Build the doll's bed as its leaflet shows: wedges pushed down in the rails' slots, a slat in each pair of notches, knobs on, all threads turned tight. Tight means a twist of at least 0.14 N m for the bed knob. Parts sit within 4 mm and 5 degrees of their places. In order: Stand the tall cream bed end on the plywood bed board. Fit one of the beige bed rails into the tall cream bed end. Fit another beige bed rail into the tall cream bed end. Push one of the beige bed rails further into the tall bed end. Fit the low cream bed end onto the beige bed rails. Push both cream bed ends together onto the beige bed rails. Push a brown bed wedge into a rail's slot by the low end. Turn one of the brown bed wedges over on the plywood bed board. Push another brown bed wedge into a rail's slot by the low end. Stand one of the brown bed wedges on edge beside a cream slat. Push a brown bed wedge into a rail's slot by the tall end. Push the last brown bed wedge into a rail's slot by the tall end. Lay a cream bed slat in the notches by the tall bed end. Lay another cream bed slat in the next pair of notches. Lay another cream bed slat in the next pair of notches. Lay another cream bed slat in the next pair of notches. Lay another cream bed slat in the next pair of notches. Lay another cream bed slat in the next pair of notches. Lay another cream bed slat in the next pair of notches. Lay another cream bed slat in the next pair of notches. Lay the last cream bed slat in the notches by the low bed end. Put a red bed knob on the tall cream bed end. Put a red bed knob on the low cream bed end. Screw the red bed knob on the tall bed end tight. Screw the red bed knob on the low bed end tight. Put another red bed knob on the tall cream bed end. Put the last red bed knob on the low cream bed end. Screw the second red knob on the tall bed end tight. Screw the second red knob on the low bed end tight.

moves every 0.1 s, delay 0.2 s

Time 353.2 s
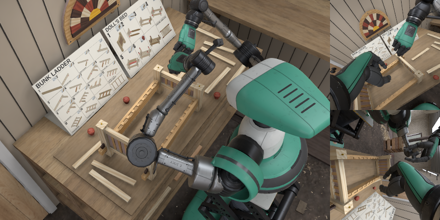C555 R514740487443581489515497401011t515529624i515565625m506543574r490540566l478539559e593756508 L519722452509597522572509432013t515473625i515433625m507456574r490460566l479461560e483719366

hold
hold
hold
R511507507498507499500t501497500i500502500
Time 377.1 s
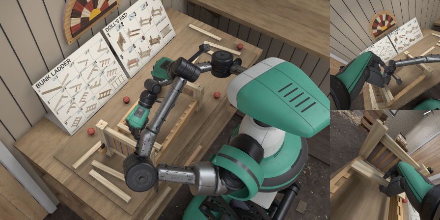C555 R473790420488598485451481415010t516528624i516562625m507545563r490542556l478541551e562753489 L505710432509597523572509431013t515473625i515433625m507456574r490460566l479461560e482717347

R500497505499499502500
R500501504
R501506502500500501500e502500502
R501508500
R501508499
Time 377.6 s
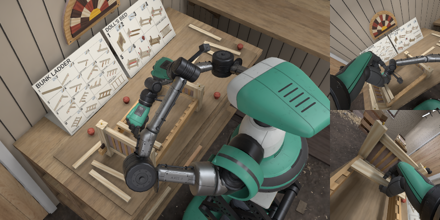C555 R472790422487598484452479415010t516528624i516562625m507545563r490542556l478541551e563754489 L505710432509597523572509431013t515473625i515433625m507456574r490460566l479461560e482717347

R502506499
R503503499
R502503499499499498500
R500504500498499497500
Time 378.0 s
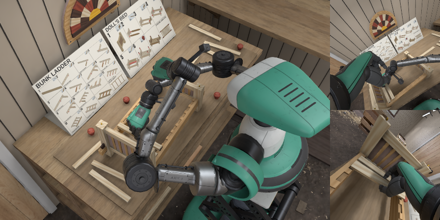C555 R473793422486598484452479415010t516528624i516562625m507545563r490542556l478541551e563755490 L505710432509597523572509431013t515473625i515433625m507456574r490460566l479461560e482717346

R501503502
R502500504501500499500
R501500503504500498500
R499500501507500496500
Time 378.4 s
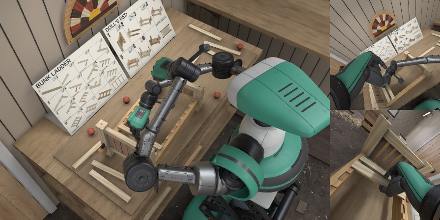C555 R473794422489598482452479415010t516528624i516562625m507545563r490542556l478541551e563756489 L505710432509597523572509431013t515473625i515433625m507456574r490460566l479461560e482717346

R498501500508500495500t500509498i502487496r500501500
R498501499508500495500
R499501499506500497500
R500500500
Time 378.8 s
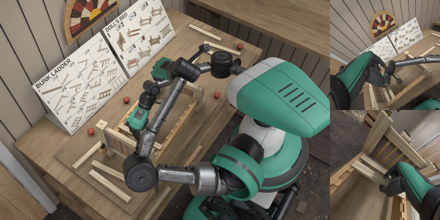C555 R473795422494599490451488414010t516529624i516563626m507545563r490542556l478542551e561753487 L505709432509597523572509431013t515473625i515433625m507456574r490460566l479461560e482717346

hold
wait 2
Rt500505499i501493498
R500499501t500501500i500500501
Rt500499500i500501500
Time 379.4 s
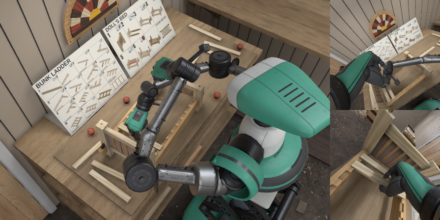C555 R473795422496600495451494413010t516528624i516563626m507545563r490543556l478541551e559751485 L505710432509597523572509431013t515473625i515433625m507456574r490460566l479461560e482717346

R501498501t500498500i500501500
R501494501t500497500i500501499
R501488502500501500500t500497500i500502499
R504481508500502500500t500492500i500510499m500499504r500498503l500499503
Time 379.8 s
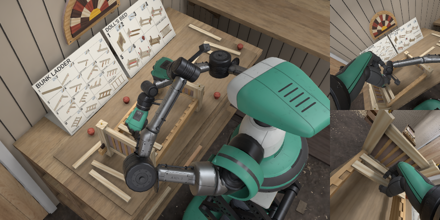C555 R473795423496600495451494413013t516527624i515566626m507545563r490543556l478541551e559751486 L505710432509597523572509431013t515473625i515433625m507456574r490460566l479461560e482717346

R508475516500505500500t500487500i500515499m500498507r500497504e510485515
R515478529500510499500t499489500i500513500m500498507r500498506l501498506e521485525
R521484541500514499500i500506500m499500506r500500504l501499503e532489532
R523488548500516499500m499501505r500500503e538492533
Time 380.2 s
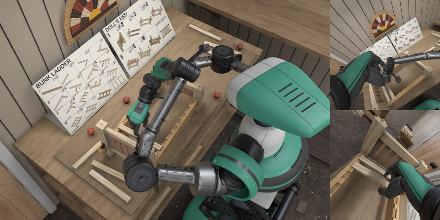C555 R476786428496600496446494416027t516517624i515577625m507543568r490541559l478540553e561747489 L505710432509597523572509431013t515473625i515433625m507456574r490460566l479461560e482717346

R523489549500517499500r500500502l500500502e540492530
R524490549500517499500r500500502e541492526
R523489549500516499500r500500502e539492521
R523489549500516498500r500500502l500500502e538492517
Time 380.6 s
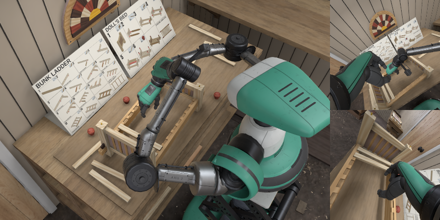C555 R485781448496600497427495432034t515513624i515580625m506543574r490540563l478539557e576743503 L505710432509597523572509431013t515473625i515433625m507456574r490460566l479461560e482718347

R524490549500517498500e538493514
R524489549500517499500e539494512
R523489549500516499500l501500501e537494509
R523490549500516499500
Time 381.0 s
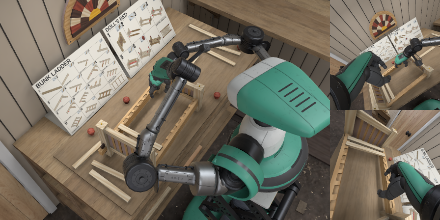C555 R495777470496600497412495452034t515513624i515580625m506544574r490540566l478539559e594739511 L505709432509597523572509431013t515473625i515433625m507456574r490460566l479461560e482717346

R523488549500517499500
R524490549501517498500
R524492549501517498500
R523497549500517499500
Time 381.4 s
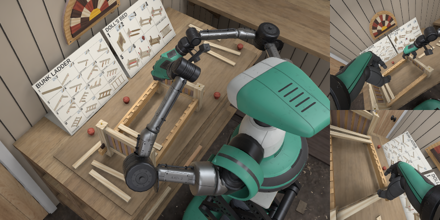C555 R505772491497600498403496476034t515513624i515580625m506544574r490540566l479539560e610738514 L505710432509597523572509431013t515473625i515433625m507456574r490460566l479461560e482717346

R523504549500518499500e528498498
R523513548500519499500
R522520546501519499500
R520530541501518498500
